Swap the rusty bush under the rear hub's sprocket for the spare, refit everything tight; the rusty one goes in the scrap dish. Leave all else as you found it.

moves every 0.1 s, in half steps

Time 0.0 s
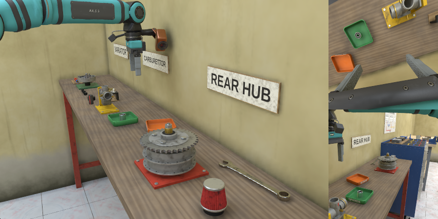C517 R469554548500600500473500596110

R499498498500500500460
R501498490500502500460
R505498476500506500460
R510496451500514500500
R515496423500522500500
R521496398500532500460
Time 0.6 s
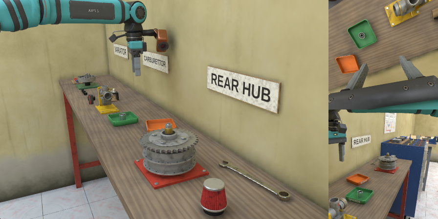C517 R471555542500600500479500598070

R526496381500540500460
R529498373500550500500
R529496370500556498500
R530496369500562498500
R530496368500566500500
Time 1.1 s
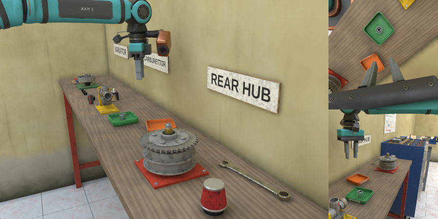C517 R477554515500600501516499599030

R529498368498568500500
R529498368498570501500
R529498367497572499500
R530496367497574499500
R530498369498574501500
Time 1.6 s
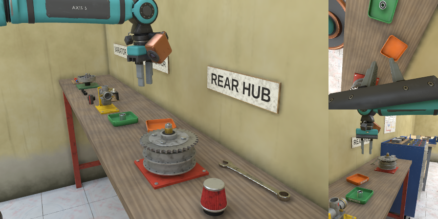C517 R484554487500600501564499577030

R530496369498574501500
R531498368497572500500
R528498367497570500500
R530498368498566499500
R530498368498562499500
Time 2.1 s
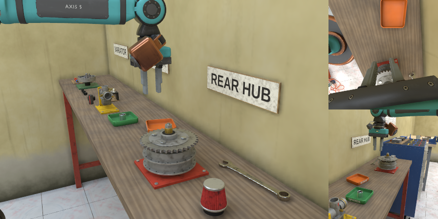C517 R491554459500600501594500533030

R531498369498558499500
R530498369498554501500
R528498375498546500500
R526498384498536500500
R522498404498524500500
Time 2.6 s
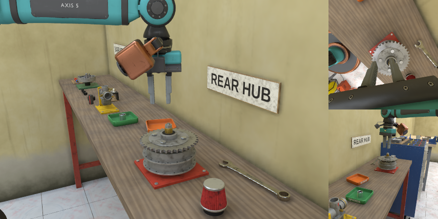C517 R497554431500600501600500495030

R516498429498514500500
R509498457
hold
hold
hold
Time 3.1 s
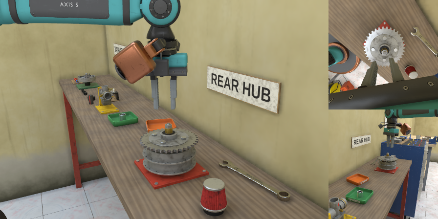C517 R499554421500600500599500489030

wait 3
R496496502
hold
hold
R498496500
hold
hold
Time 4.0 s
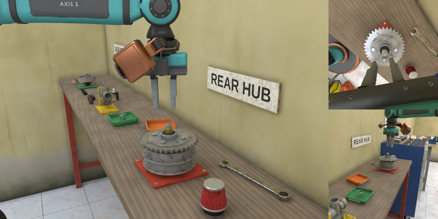C517 R499554422500600500599500489030

R503510506500498500500
R507524509500496500500
R509546513500494500500
R507556509
R503556506
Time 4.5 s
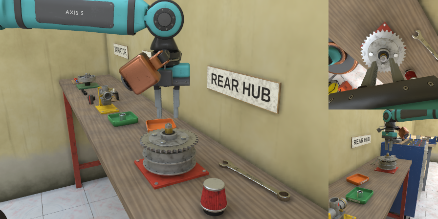C517 R501561423500600500600500492030

R498546502500498500500
R496526500
R496510500
hold
hold
R498498500500500500470
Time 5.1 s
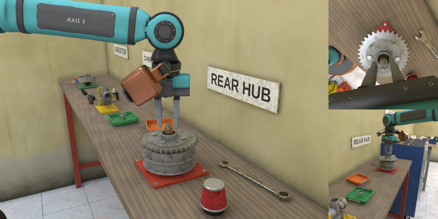C517 R501567423500600500600500492030

hold
hold
hold
hold
hold
R496498500500484500500
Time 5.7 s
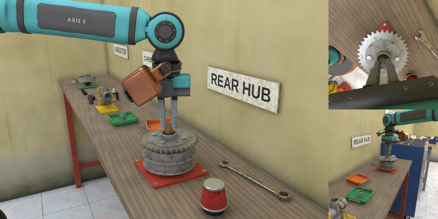C517 R501567423500600500600500492016

R496496500500464500500
R496496500500426500500
R496496502500396500500
R496496502500374500500
R496496501501366498500
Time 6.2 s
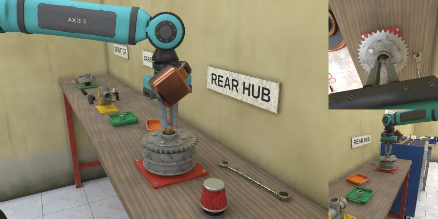C517 R501567423500600500584500554016

R496496500501364498500
R494496501501364498500
R496496501500366500500
R496496500500366500500
R496496499500366500500
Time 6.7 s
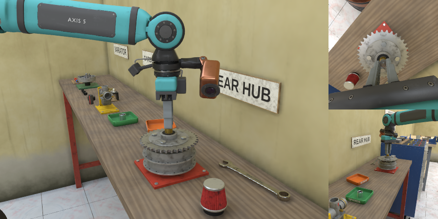C517 R502567424500600500499500600016

R494496501500366500500
R494496499500366500500
R494496498500364500500
R496496500500364500500
R496496499500364500500
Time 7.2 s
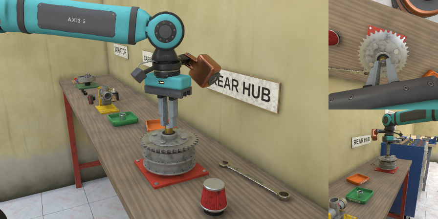C517 R501567424500600500414500552016

R496496498500366500500
R495496498500366500500
R496496499500366500500
R496496498500366500500
R496496497500364500500
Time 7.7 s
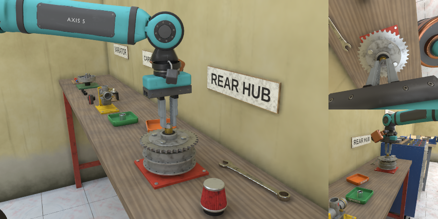C517 R501567424500600500411500455016

R496496499500364500500
R497496498498364499500
R496496499499374499500
R497496499498410501500
R497496499498454501500
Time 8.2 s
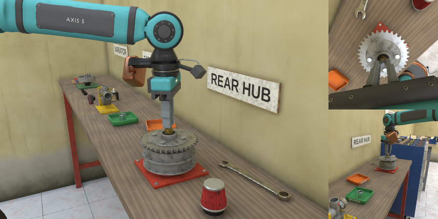C517 R501567424500600501478501403016

hold
hold
hold
R498496498500500500510
R498496498500500500509
hold
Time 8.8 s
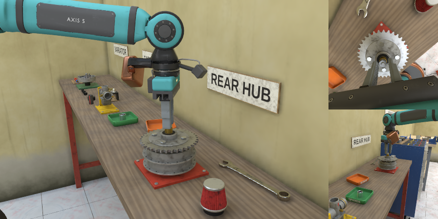C517 R501567423500600501480500402025

R498498500
R498498500500524500500
R498498500500568500500
R498498500500610500500
R498498501500632500500
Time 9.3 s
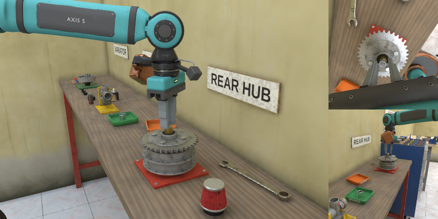C517 R501567423500600500450500413025

R498498501500638500500
R499498501500638500500
R497498500500638500500
R497498501500636500500
R498498502500636500500
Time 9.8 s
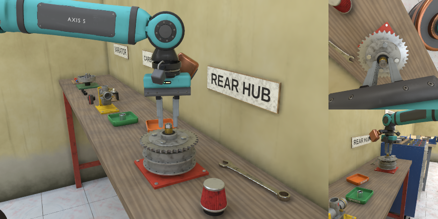C517 R501567423499600500400499509025

R498498500500636500500
R498498500500638498500
R497496499499638498500
R497496502499638498500
R497496500500636500500
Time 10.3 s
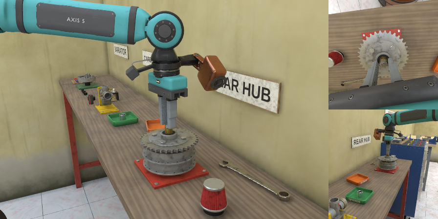C517 R501567423500600500449500586025

R497498501500636500500
R498498499500636500500
R498498502500638500500
R498498502500638500500
R498498501498638501500
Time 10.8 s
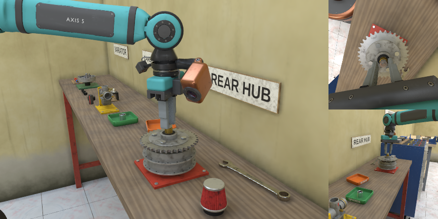C517 R501567424501600501557499582025

R498498501499636503500
R497498500500636503500
R497498500500636500500
R497496501500638500500
R498496501500638500500
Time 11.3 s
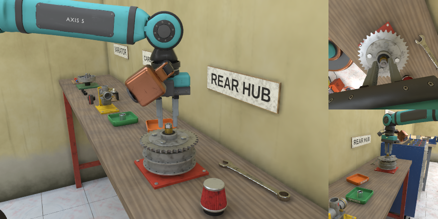C517 R501567423501600500600499493025

R498498500500638502500
R498498500500620502500
R498498501500576500500
R498498501500534500500
hold
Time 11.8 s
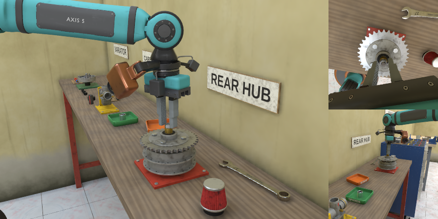C517 R501567423500600500575500434025

hold
hold
R497496500500500500475
hold
hold
hold
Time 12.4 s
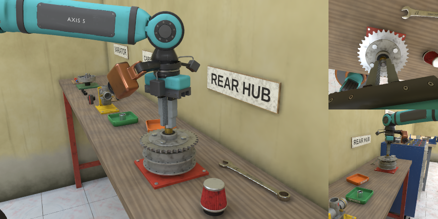C517 R501567423500600500575500433016

R499496501500482500500
R499496501500440500500
R498496501502396499500
R498496501502370499500
R496496502500364500500
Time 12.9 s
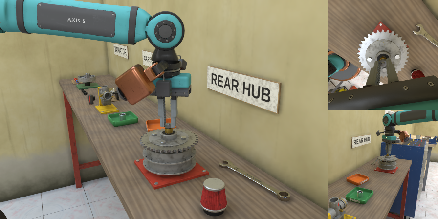C517 R501567423500600501597500477016

R496496501500364498500
R496496502500364498500
R496496501500362498500
R496496500501362498500
R494496501501362498500
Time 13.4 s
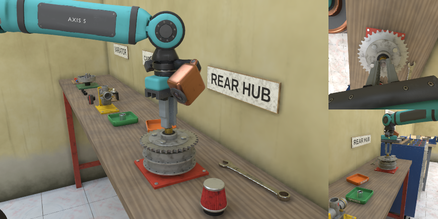C517 R502567423500600500561500579016

R496496501500364500500
R494496501500364500500
R494496500500364500500
R494496501500362500500
R494496500500362500500
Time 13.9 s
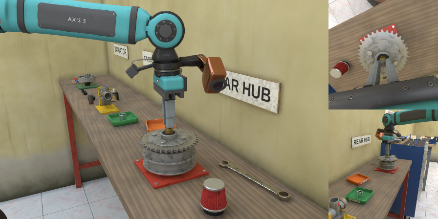C517 R502567424500600500463500593016

R494496498500362500500
R494496499500364500500
R496496499500364500500
R496496498500364500500
R495496498500362500500
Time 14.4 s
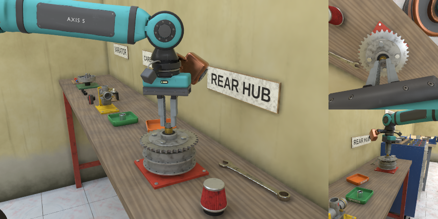C517 R501567424501600500401501516016

R495496497500362500500
R496496498498362500500
R496496497498364500500
R496496499497364501500
R497496498499364502500
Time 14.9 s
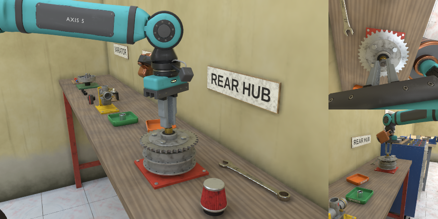C517 R501566424501600501429501430016

R497496497499374501500
R499496498498414501500
R497498499498458501500
R498498499498488501500
hold
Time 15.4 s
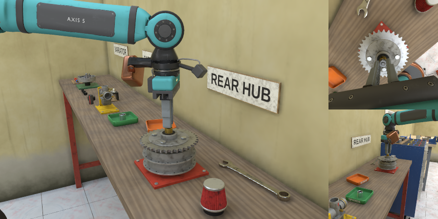C517 R501566424500600501480501402016

hold
R498498498500500500510
R498498498500502500509
hold
hold
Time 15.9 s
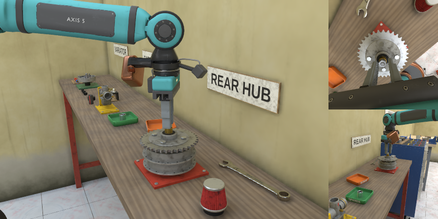C517 R501566423500600501480501402025

R498496500498510498500
R498496500498550500500
R498496500500594500500
R499498502500626500500
R498498501500636500500
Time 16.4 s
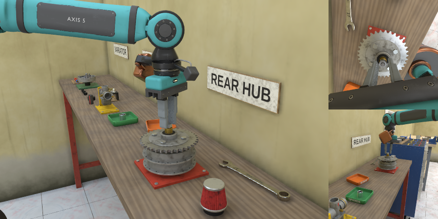C517 R501566423500600500432500427025

R498498501500638500500
R497498500501638498500
R497498501501636498500
R498498501500636500500
R498498500500636500500
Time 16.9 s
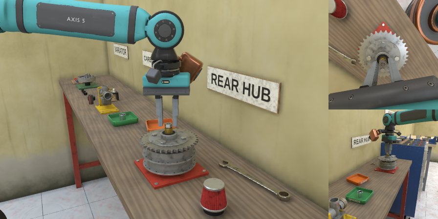C517 R501566424500600500402499522025

R498498500500638500500
R498496501499638498500
R498496501500638500500
R499498501500636500500
R497498500500636500500
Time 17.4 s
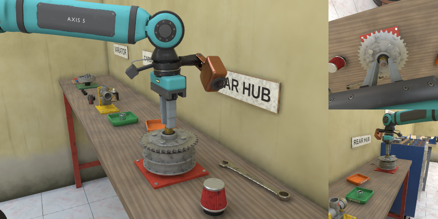C517 R501566424500600501469499595025

R497498501498636499500
R496496499498638500500
R498498500500638502500
R498498500500638502500
R498498501500636500500
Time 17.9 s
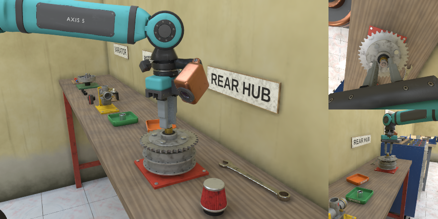C517 R501566423500600501567499575025

R498498501498636501500
R497496500499636501500
R497498501499638502500
R497498501500638500500
R498498502500638500500
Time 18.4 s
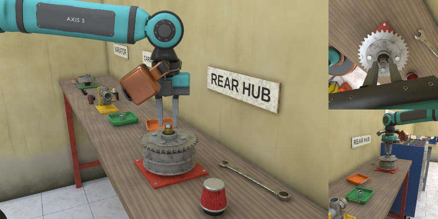C517 R501566423500600500600500491025

R498498500500632500500
R498498501501594502500
R498498501501550502500
hold
hold
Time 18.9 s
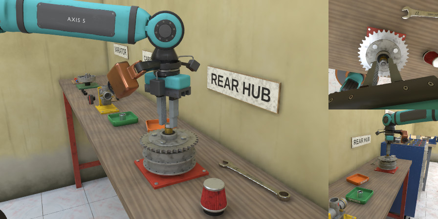C517 R501566424500600500575500433025

hold
R497496500499500499475
hold
hold
hold
R497498500500494500500
